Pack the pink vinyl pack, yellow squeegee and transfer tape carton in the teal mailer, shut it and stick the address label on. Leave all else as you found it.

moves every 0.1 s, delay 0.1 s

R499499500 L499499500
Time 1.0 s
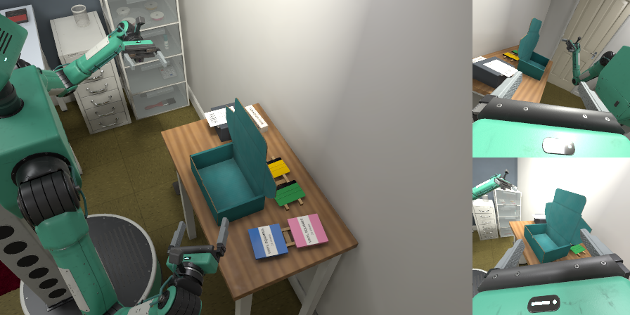C550 R485708374517507598591462486110e418775332 L428707531549507413417475451110e324754565

R499498500 L499498500
R499494499e500494500 L499494499e501495500
R499488499e500488500 L499488499e500488500
R499482499e500482501 L499482499e500482500
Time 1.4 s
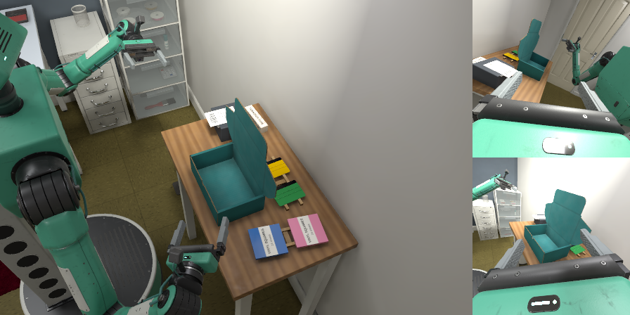C550 R485706374517507598591462486110e419774332 L428705531549507413417475451110e324753565

R499478500e501479500 L499478500e501479500
R499474500e502476498 L499474500e502477501
R499473500e503476498 L499473500e502476502
R499475500e502477499 L499475499e501477501
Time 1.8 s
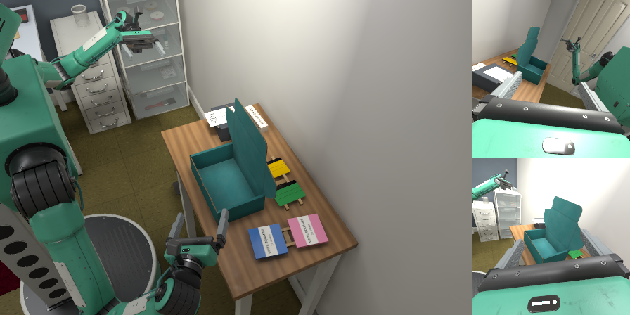C550 R485695374517507598591462486110e419763331 L428694531549507413417475451110e325742566

R499478500e500479500 L499478499e501479500
R499478499e500479500 L499478500e501480500
R499477499e501479500 L498477500e501479500
R499478500e500479501 L498478500e500479500
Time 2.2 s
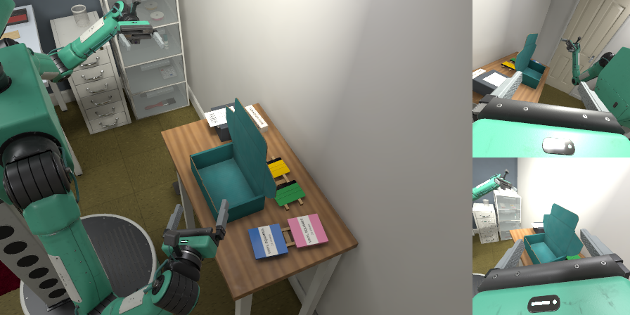C550 R485687374517507598591462486110e419756331 L428686531549507413417475451110e325735566

R499479500e500479501 L499479499e500479500
R498478500e500479500 L499478500e501479500
R499479499e500479500 L499479500e501480500
R499479499e500479500 L499479500e501480500
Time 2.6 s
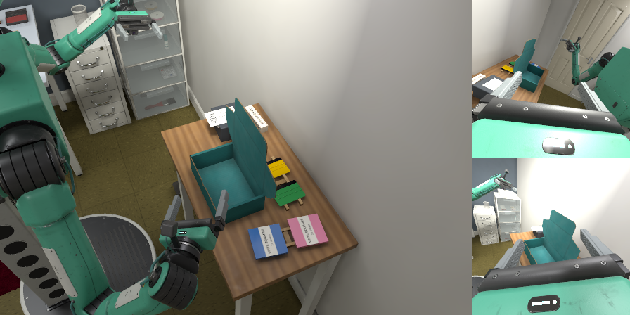C550 R485678374517507598591462486110e419747331 L428677531549507413417475451110e325726566

R499479500e500479501 L499479499e501479500
R499479500e500479501 L499479499e500479500
R499478500e500479501 L499479500e500479500
R499477499e501478500 L499478500e501479500
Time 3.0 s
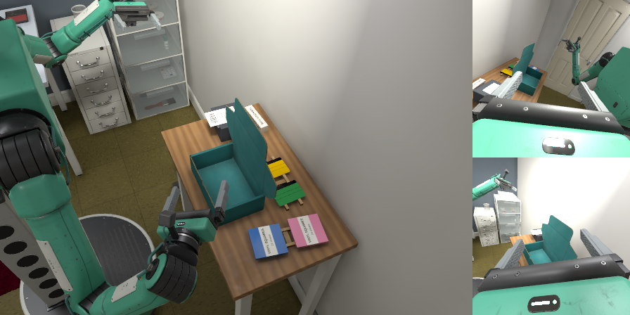C550 R485669374517507598591462486110e419739331 L428669530549507413417475451110e325717566

R498478499e500479500 L499478500e501479500
R498479499e500479500 L499478499e501479500
R499481500e498480502 L498481499e500480499
R499486500e497483503 L498486500e499483497
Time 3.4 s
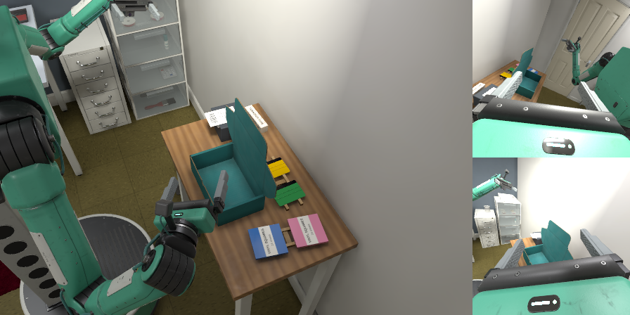C550 R485660374517507598591462486110e419730331 L428660530549507413417475451110e325708566

R499492500e497490502 L499492500e499490498
hold
hold
hold
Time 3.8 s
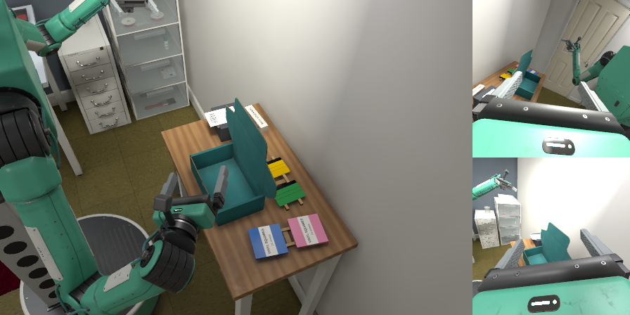C550 R485658374517507598591462486110e418725332 L428657531549507413417475451110e324704565

hold
hold
B500501498
B501503489
B503507477
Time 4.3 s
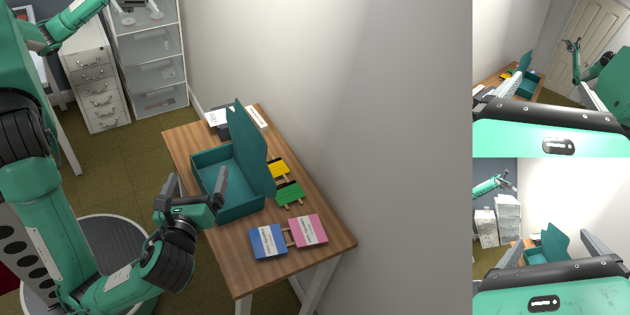C550 R485658374518507598591462486110e418725332 L429657530549507413416475451110e324704565

B506511464
B508515452
B509518441
B510521433
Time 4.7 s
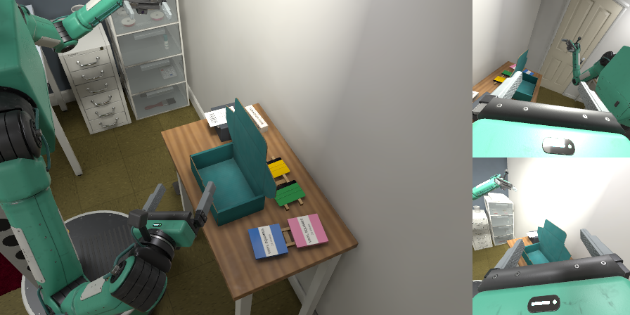C550 R476658362531507595589462473110e404725330 L443657525536507407410475463110e345704574

B511522427
B512523423
B512523421
B512524422
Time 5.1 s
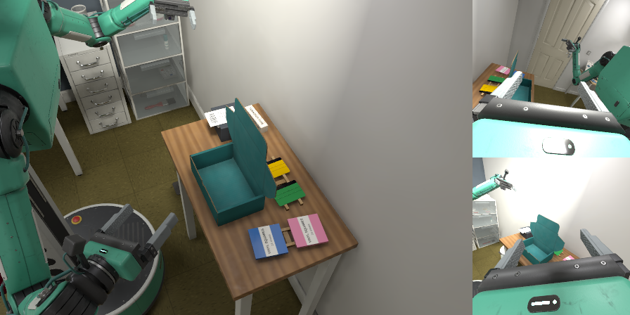C550 R459658346552507585580462455110e382725330 L462657512515507401405475484110e378704582

B511523425
B511521430
B510518437
B508516447
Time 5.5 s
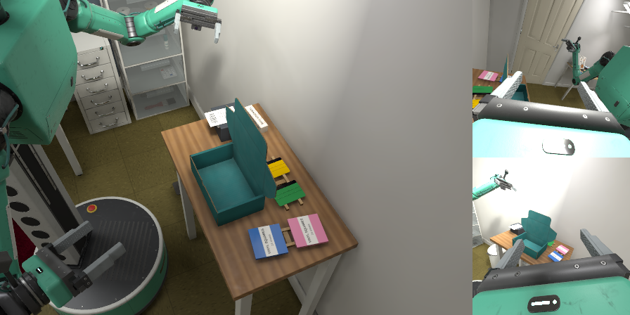C550 R443657336566507574571462440110e366725334 L476657499496507400403475502110e402704583

B506513458
B504509471
B502505484
hold
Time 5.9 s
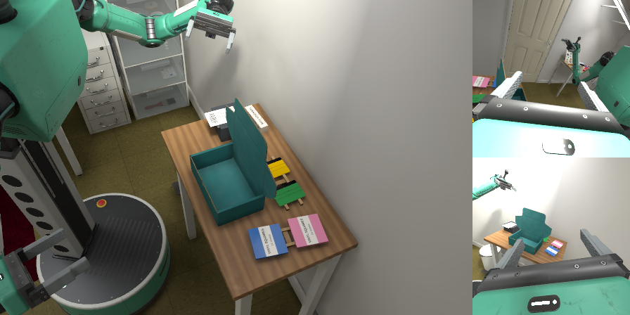C550 R432657331574507567564462433110e354725338 L483657489485507401404475513110e422704581

hold
hold
hold
hold
R498499501502498500500 L500500500498499502500
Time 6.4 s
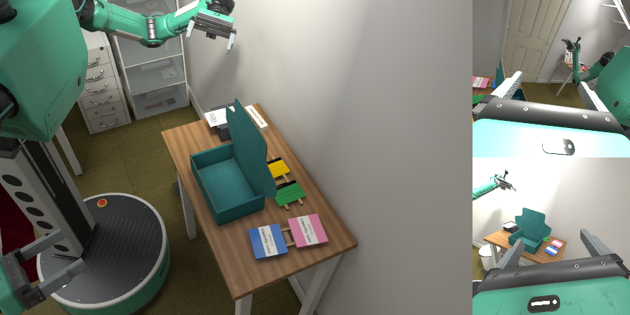C550 R432658331574507566563462433110e353725339 L483657489485507401404475513110e423704580

R498498501505496500500 L501500500495498505500
R497497501510492501500 L504500499492496509500
R497497500514490501500 L506500499489495512500
R497496499516489501500 L507500499487494514500
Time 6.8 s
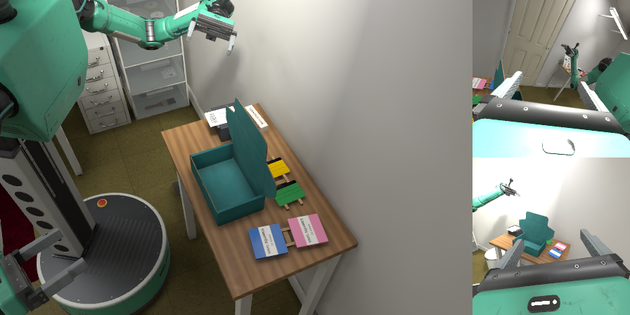C550 R431657331570502571568467434110e354725339 L485657489487500401406469512110e421706579

R498495499516489501500 L508501499487494515500
R498495499517489501500 L509501499487494514500
R498495498517490501500 L509502500487494514500
R499495497517491502500 L509502500487493514500
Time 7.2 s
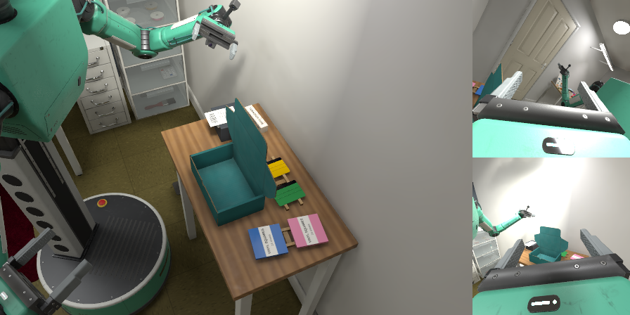C550 R431656331558485580578484440110e357726340 L488658488498480402413452512110e415714574

R499495496518491502500 L509503500488493515500
R500495495518492502500 L510503500488493515500
R501495494518493502500 L511503501488493515500
R501496495518493503500 L512504501488493515500
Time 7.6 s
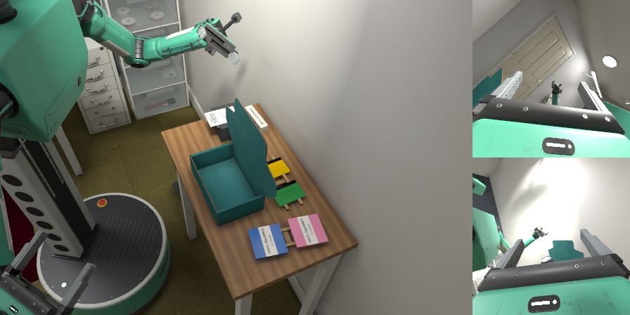C550 R431654329548466581586501449110e359728343 L493659488513464408424437514110e408720569

R501496495518493503500 L512505501489493515500
R502496494519494503500 L512505501489493515500
R503497493519494503500 L512506501489493515500
R504498494519494504500 L513507500489493515500
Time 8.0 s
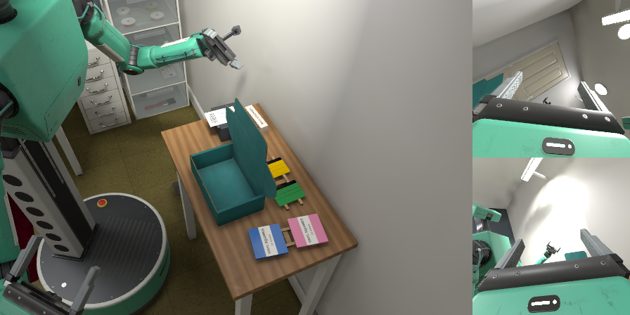C550 R432652326542445572591519462110e361731349 L499661488534454418440422519110e401726563

R504498494518495504500 L514509500489493516500
R504499494518496504500 L515509501490494516500
R505500494519496505500 L516510501490494516500
R506501494519496505500 L517511500490494516500
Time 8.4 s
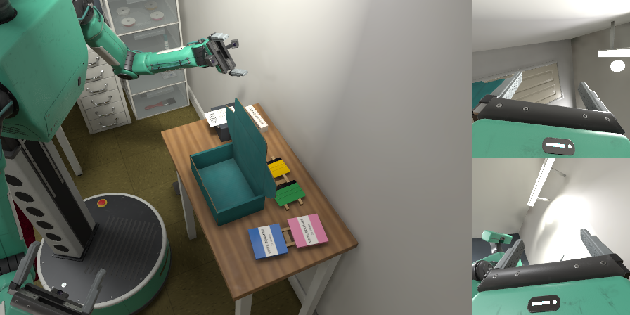C550 R435652323541430558591533476110e361734356 L506665488552452429457414527110e398728561

R506502494518497505500 L517513499491494517500
R507503495518497506500 L518515499492494518500
R507504496519497507500 L519516499492495518500
R508506497519497507500 L520518498492495518500
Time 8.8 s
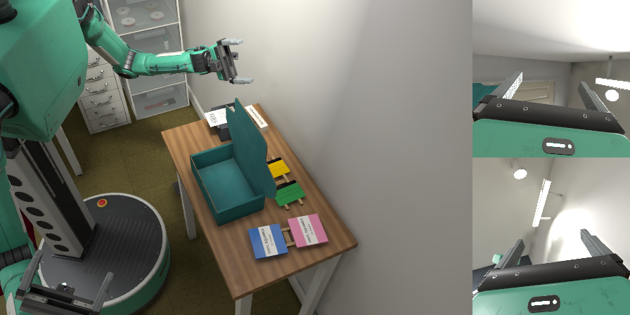C550 R437653321544421542589544489110e360736362 L513671487567457439474410535110e399726563

R509508496519498507500 L521519496493496518500
R509508497518498507500 L521521495494497518500
R509510498518498507500 L521521495494497519500
R509511499518498508500 L520523495495497520500
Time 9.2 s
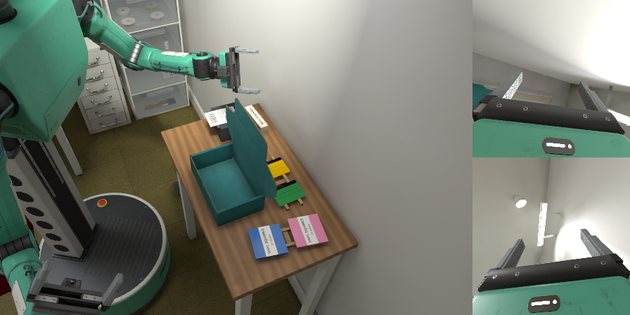C550 R441656319551417522584554506110e356738370 L522679485580471447496410544110e407721569

R510512500518499509500 L519524494496497520500
R510514501517499509500 L518526493498498519500
R511516501517499510500 L517526492498499520500
R511517502517499510500 L515526491499499520500
